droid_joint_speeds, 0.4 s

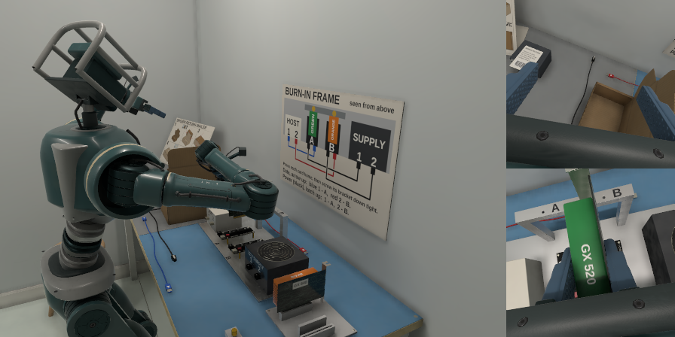R joints 78 33 -78 125 -136 105 90, 467 -113 215, 63 -12 -77, -17 -99 2, 31. L joints 3 72 53 136 -101 95 33, 365 394 429, 86 3 -51, 3 -100 1, 110. Torso joints 420. Base. Camera -177 -1036 669, 56 77 -31, 81 -59 0

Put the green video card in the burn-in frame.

[-0.01, -0.52, -0.43, -0.50, -0.21, -0.24, 0.28, 1.00, 0.00, 0.00, 0.00, 0.00, 0.00, 0.00, 0.00, 0.00, -0.001, 0.000, 0.000, 0.000]
